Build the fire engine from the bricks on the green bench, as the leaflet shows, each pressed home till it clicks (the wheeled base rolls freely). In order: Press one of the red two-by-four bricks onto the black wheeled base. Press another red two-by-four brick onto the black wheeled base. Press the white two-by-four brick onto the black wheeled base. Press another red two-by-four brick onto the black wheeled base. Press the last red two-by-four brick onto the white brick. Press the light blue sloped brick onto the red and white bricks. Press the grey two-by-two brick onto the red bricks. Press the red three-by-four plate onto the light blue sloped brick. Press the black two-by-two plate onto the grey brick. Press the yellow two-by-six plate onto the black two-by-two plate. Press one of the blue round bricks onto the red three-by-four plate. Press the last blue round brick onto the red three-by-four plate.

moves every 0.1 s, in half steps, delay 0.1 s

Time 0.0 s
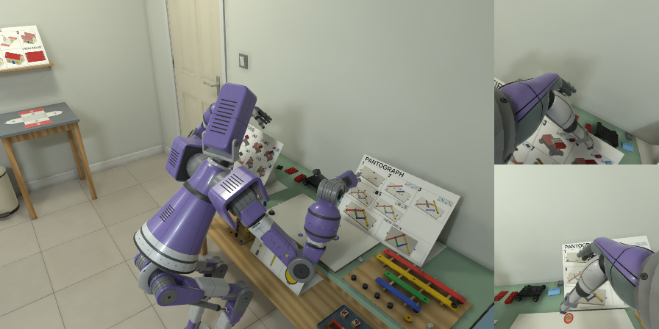C529 R597680547499565576589465531096t515488623i521606624m504606625r487607622e555728482 L528664659571565473468494405096t515512623i521394624m504394625r487393622e440689667

hold
R500496500 L500498500
R500490500e494482475 L500490500e503494498
R499482498e487466461 L499480498e505486497
R499472498e486456462 L499470498e502476496
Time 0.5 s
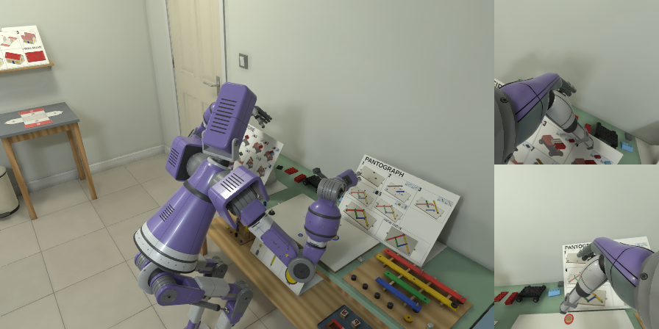C529 R597678547499565576589465531096t515488623i521606624m504606625r487607622e554724478 L528662659571565472468494405096t515512623i521394624m504394625r487393622e441688667

R500464500e489450467 L498464501e502470496
R500458500e491444470 L500458500e504464495
R500450500e494438471 L500450500e507458496
R499444498502500499500e496432472 L499444498502500499500e510454496
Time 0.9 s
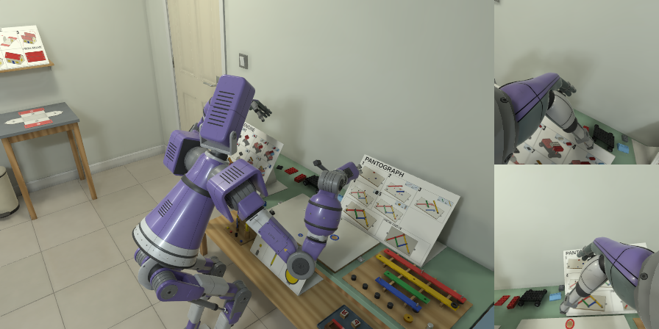C529 R596669547499565576589465531096t515488623i521606624m504606625r487607622e552711471 L528653659571565472468494405096t515512623i521394624m504394625r487393622e442680666

R500448500e497440476 L500450500e508458497
R500454500e497446483 L500456500e505460497
R500464500e495456489 L500464500e502464496
R500464500e494456490 L500462500e501464497
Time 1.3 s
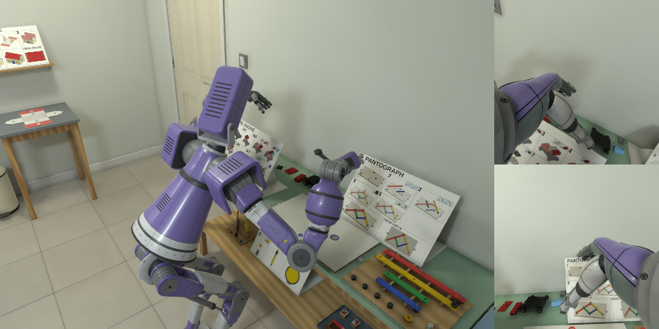C529 R596658546499564577588464531096t515488623i521606624m504606625r487607622e552699467 L528642659571565473468495405096t515512623i521394624m504394625r487393622e443671665

R500462500e495454489 L500462500e502464496
R500458500e495450489 L500458500e502460496
R500458500e495450489 L500456500e502460496
R500456500e496448490 L500454500e502458496
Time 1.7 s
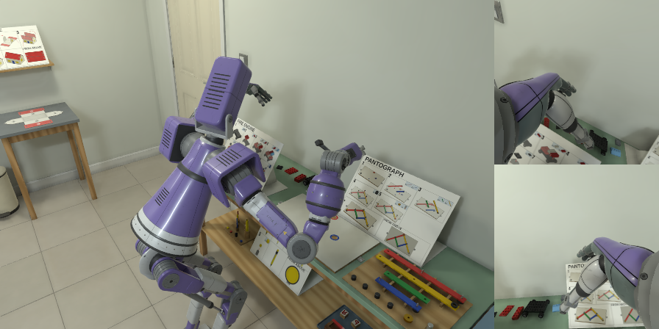C529 R596650547499564577588464531096t515488623i521606624m504606625r487607622e551689465 L528633659571565473468495405096t515512623i521394624m504394625r487393622e444663664

R500452500e496446490 L500454500e502456496
R499450498e495444489 L500452500e500454496
R499454498e495448489 L500454500e500456496
R500456500e495450492 L499456498e499458494
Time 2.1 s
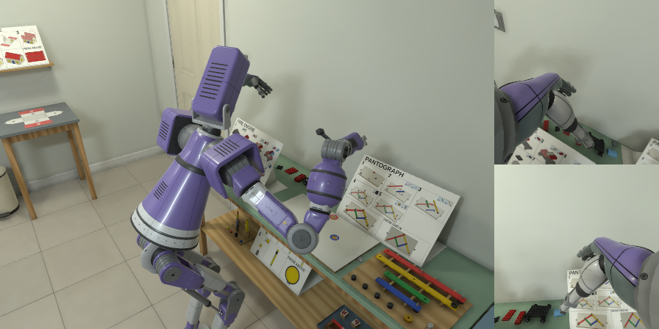C529 R596640546499564577588465531096t515488623i521606624m504606625r487607622e550680463 L528625659571565473468495405096t515512623i521394624m504394625r487393622e444655664

R500458500e492450491 L499456498e496458493
R500452500501500497500e493444488 L499452498e496454493
R499454498e492448491 L500456500e496458493
R499456498e492448491 L500456500e495458492
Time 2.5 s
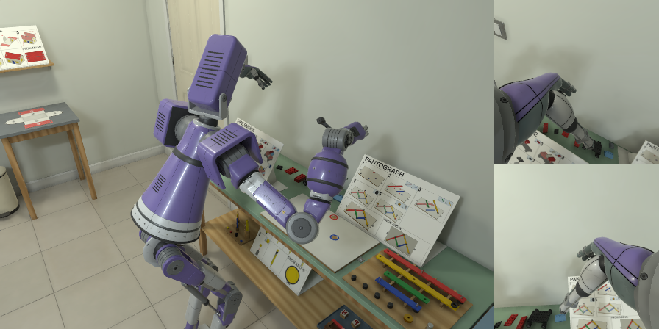C529 R596629546500564577588463531096t515488623i521606624m504606625r487607622e548666460 L528614659571565473468495405096t515512623i521394624m504394625r487393622e444643662

R500456500e492446491 L500454500501500497500e494456490
R500456500e491446489 L497456499e494458490
R498460501e489448490 L497462499e493460488
R500460500e488444489 L500460500e494456487
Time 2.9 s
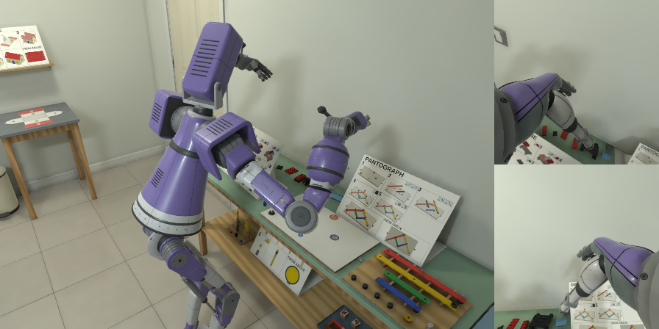C529 R596620546500564577588463531096t515488623i521606624m504606625r487607622e546654458 L527604659572564473468496405096t515512623i521394624m504394625r487393622e442634660

R500462500e487444487 L503462501e495456484
R500470500e484446486 L503468501499500503500e492460484
R503476501498500501500e483450487 L501478502e487466480
R503486501e487458487 L501488502e492480484
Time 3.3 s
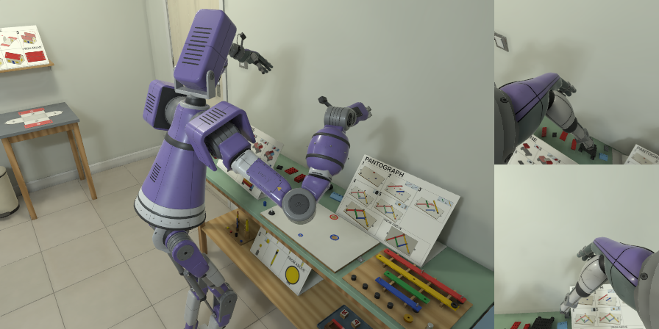C529 R596613546499564577588464531096t515488623i521606624m504606625r487607622e543642456 L528597659571564473468495405096t515512623i521394624m504394625r487393622e440626656

R504500502499500503500e493474488 L504502502e501496490
R502506503e499488491 L504508502499500503500
R500496500500502500500e500494496
hold
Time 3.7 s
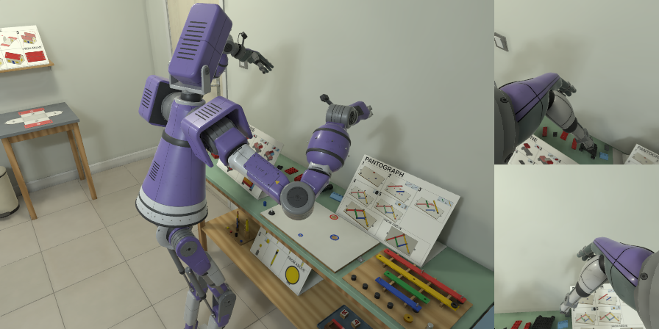C529 R597614547499565576589466531096t515488623i521606624m504606625r487607622e542639454 L529598660570565472468494405096t515512623i521394624m504394625r487393622e440626655

hold
L500500500
hold
Ri501500500r500492501
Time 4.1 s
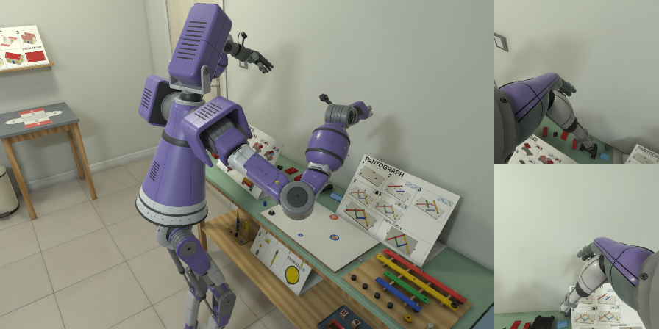C529 R597614547499565576589465530096t515488623i521606624m504606625r487607622e542639454 L528598660571565472468495405096t515512623i521394624m504394625r487393622e440625655

Ri502500500m501500500r500462496
Rm502500500r502438471
Ri502500500m502500500r502448450
Rr503474455
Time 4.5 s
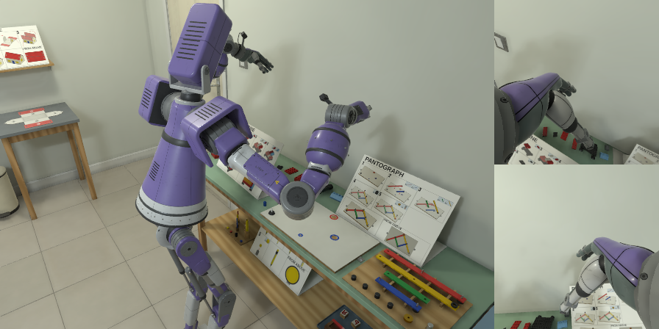C529 R597613547499565576589465530096t515488623i523605624m506606625r489544593e542639454 L528598659571565472468495405096t515512623i521394624m504394625r487393622e440625655

Rr501496474
Rr500500491
Rr500501496
B500500501
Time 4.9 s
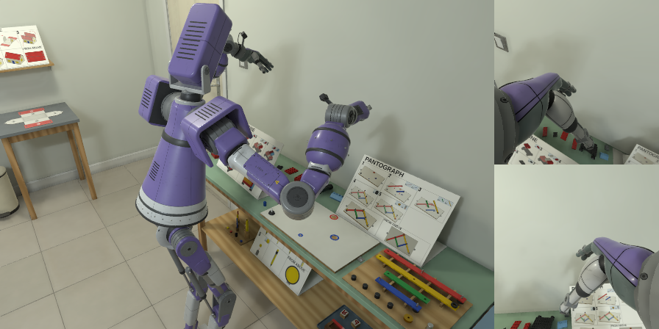C529 R597613547499565576589465530096t515488623i524605624m506606625r490540567e542639454 L528598659571565472468495405096t515512623i521394624m504394625r487393622e440625655

B501500505
B502500512
B503500519
B504500525
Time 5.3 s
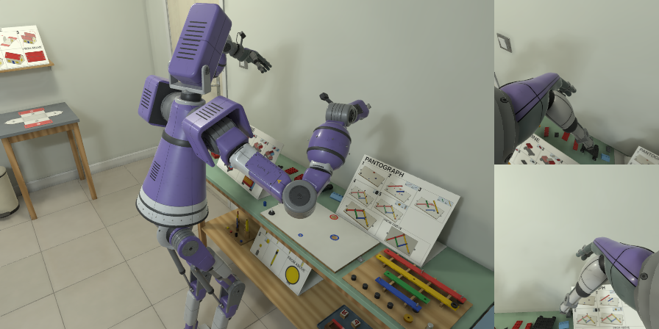C529 R597613552497565576588465533096t515488623i524605624m506606625r490540567e545639457 L525598662571565475471495404096t515512623i521394624m504394625r487393622e437625655

R500500500 B504500530
L500498500 B505500536
B506500542
B507500547
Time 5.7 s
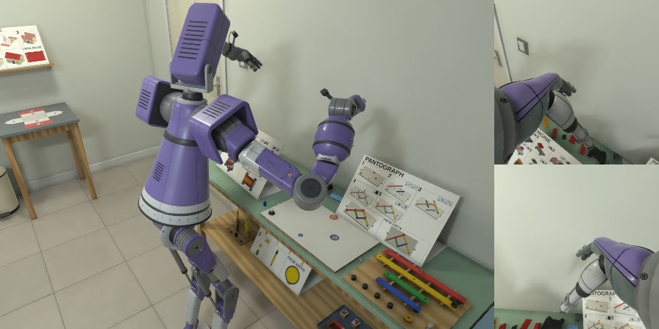C529 R596613565490565576584465541096t515488623i524605624m506606625r490540567e552639465 L515597669574565481480495402096t515512623i521394624m504394625r487393622e430625654

B508499553
B509499557
B510500562
B510500565
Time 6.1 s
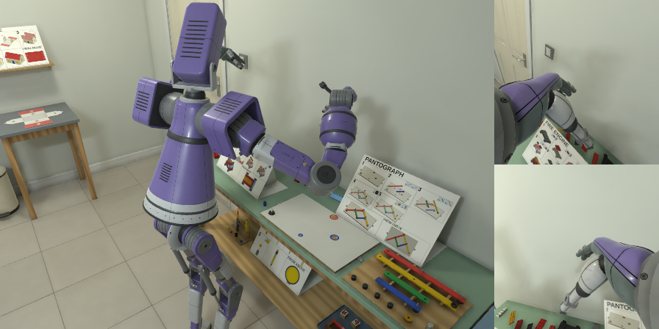C529 R592613593476565572575465556096t515488623i524605624m506606625r490540567e568638489 L493597680576565495498495400096t515512623i521394624m504394625r487393622e410625649

B511500571
B511500574
B511500575
B512500580
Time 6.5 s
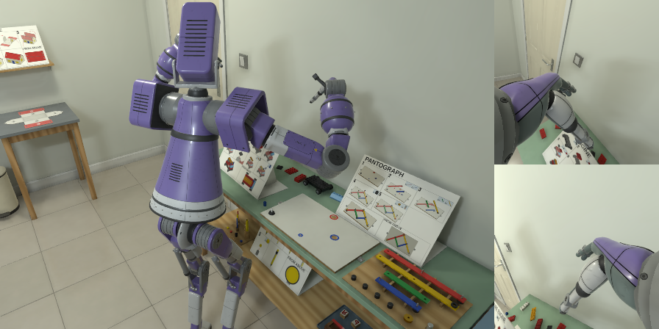C529 R580613625461565565561465571096t515488623i524605624m506606625r490540567e579638518 L464597689575565512520495402096t515512623i521394624m504394625r487393622e390625640

B513500583
B513501584
B513501584
B513500585
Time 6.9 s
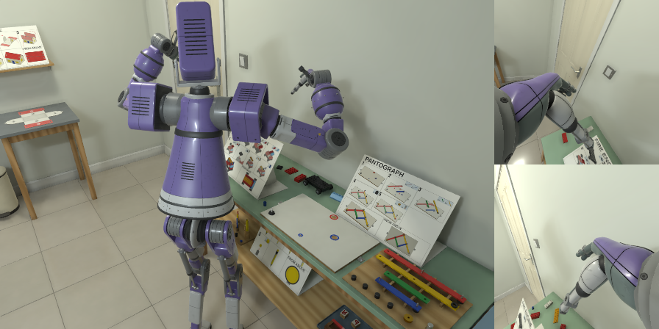C529 R558613658446565554542465584096t515488623i524605624m506606625r490540566e584638553 L430598690570565530543495410096t515512623i521394624m504394625r487393622e371625625

B513500587
B513500587
B513500586
B513500583
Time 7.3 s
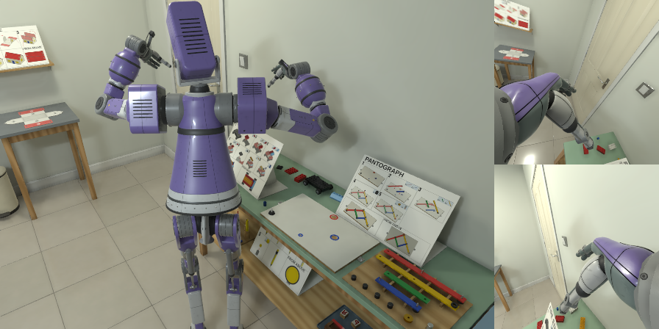C529 R528613684434565538519465592096t515488623i524605624m506606625r490540566e580638590 L396597682560565547565495424096t515512623i521394624m504394625r487393622e355625604

B513500583
B512500583
B512501580
B511501576
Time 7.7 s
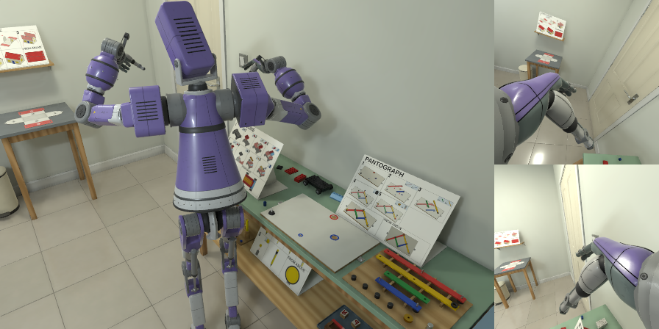C529 R494613701427565521496465594096t515488623i524605624m506606625r490540566e567638622 L366597667547565560582495442096t515512623i521394624m504394625r487393622e346625581

B511500575
B511500571
B510500565
B510500562
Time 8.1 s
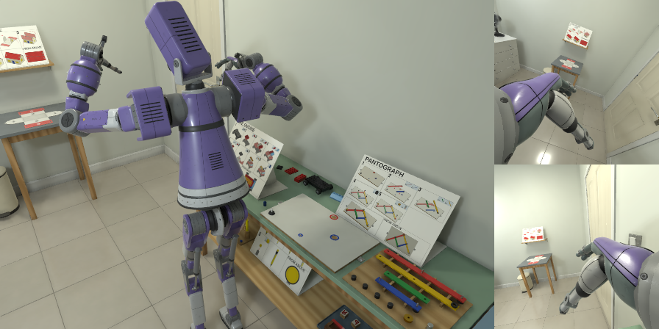C529 R462613708424565505476465591096t515488623i524605624m506606625r490540566e550638647 L344597649533565569592495461096t515512623i521394624m504394625r487393622e342625560

B509500557
B508500553
B506500546
B506499542
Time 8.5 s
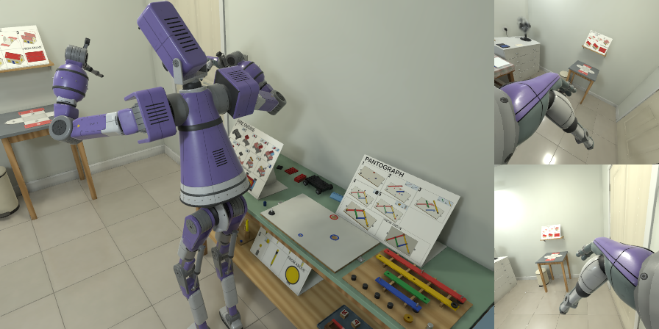C529 R437613709424565492462465586096t515488623i524605624m506606625r490540566e534638663 L330597632521565573597495476096t515512623i521394624m504394625r487393622e343625544

B505499535
B505500530
B504500524
B503500518
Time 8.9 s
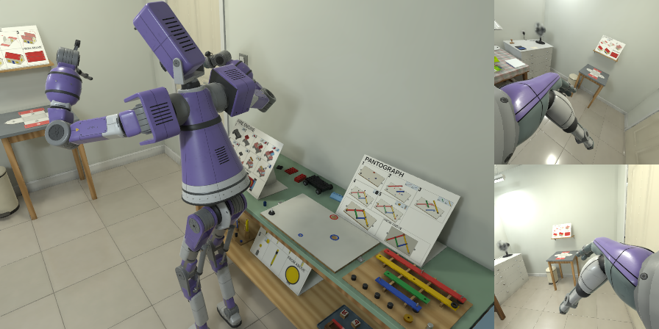C529 R422613708425565485454465582096t515488623i524605624m506606625r490540566e523639671 L324597621514565574599495485096t515512623i521394624m504394625r487393622e344625535

B502500511
B501500505
hold
hold
